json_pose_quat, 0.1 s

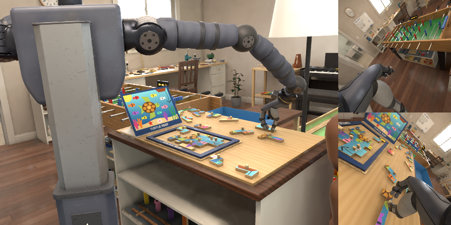R 220 -737 66, 0 0 -100, 91 41 0, 19, tips 15 30 124, 24 64 125, 7 64 125, -10 40 66, -22 39 59. L 540 219 388, 0 0 -100, -100 0 0, 96, tips 15 12 123, 21 -106 124, 4 -106 125, -13 -107 122, -28 -104 102. Base. Camera -908 -139 473, 96 -14 -25, -16 -99 -5
{"right": {"position": [0.220, -0.737, 0.066], "rotation": [0.001, -0.544, -0.839, -0.002], "gripper": 0.019, "thumb": [0.015, 0.030, 0.124], "index": [0.024, 0.064, 0.125], "middle": [0.007, 0.064, 0.125], "ring": [-0.010, 0.040, 0.066], "little": [-0.022, 0.039, 0.059]}, "left": {"position": [0.540, 0.219, 0.388], "rotation": [0.000, 0.707, -0.707, 0.000], "gripper": 0.096, "thumb": [0.015, 0.012, 0.123], "index": [0.021, -0.106, 0.124], "middle": [0.004, -0.106, 0.125], "ring": [-0.013, -0.107, 0.122], "little": [-0.028, -0.104, 0.102]}, "base": [0.000, 0.000, 0.000]}

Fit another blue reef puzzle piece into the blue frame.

{"right": {"position": [0.220, -0.742, 0.058], "rotation": [0.001, -0.559, -0.829, 0.002], "ring": [-0.010, 0.040, 0.065]}, "left": {"position": [0.540, 0.219, 0.387]}}
